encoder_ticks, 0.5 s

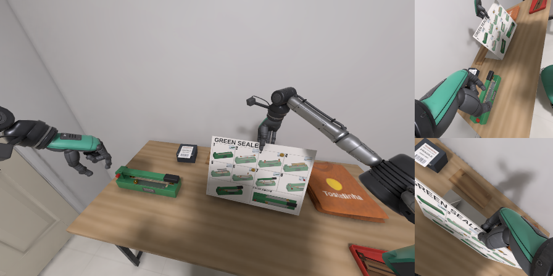R joints 63 51 -46 82 65 -99 40, 516 -323 293, -44 21 -88, 83 -28 -48, 0, tips 16 39 124, 21 52 126, 5 51 124, -12 50 121, -27 48 109. L joints 47 67 -33 105 99 -77 -34, 451 264 336, 0 0 -100, -46 89 0, 18, tips 15 -24 124, 15 -70 125, 6 -43 74, -10 -40 66, -21 -39 60. Torso joints 379. Base. Head -10 33. Camera 97 -15 656, 81 -15 -56, -17 -98 0
2762,2626,1525,2975,2792,920,2505,0,16,39,124,21,52,126,5,51,124,-12,50,121,-27,48,109,2586,2813,1671,3241,3175,1167,1662,18,15,-24,124,15,-70,125,6,-43,74,-10,-40,66,-21,-39,60,379,0,0,2048,1934,2424

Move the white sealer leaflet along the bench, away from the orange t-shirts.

2732,2614,1518,2951,2781,966,2480,0,20,77,103,19,25,112,5,46,122,-12,46,119,-27,48,109,2586,2814,1671,3241,3176,1167,1661,17,15,-24,124,15,-69,125,6,-44,74,-10,-40,66,-21,-39,59,379,0,0,2048,1935,2424
